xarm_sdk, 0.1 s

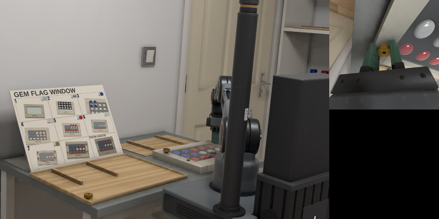R 518 -428 48, 0 0 -100, -60 80 0, 24. Base. Camera -876 1196 561, 72 -67 -18, -67 -74 7
arm.set_servo_cartesian([517.7, -428.4, 48.3, 180.0, -0.2, -143.3])
arm.set_gripper_position(218)
base.move(0.0, 0.0, 0.0)

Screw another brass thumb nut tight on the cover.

arm.set_servo_cartesian([517.7, -428.4, 48.1, 180.0, -0.2, -145.8])
arm.set_gripper_position(1)
